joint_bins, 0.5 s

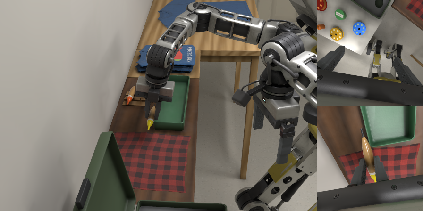R joints 102 34 -100 91 -89 85 -15, 512 -158 78, 14 -6 -99, -93 33 -15, 19. L joints 128 60 -89 113 123 -113 60, 325 254 260, 0 0 -100, 0 -100 0, 110. Torso joints 291. Camera 668 869 808, -14 -82 -56, -98 20 -4

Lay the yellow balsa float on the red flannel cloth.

113 60 138 61 150 138 129 35 128 128 128 128 128 128 128 255 128
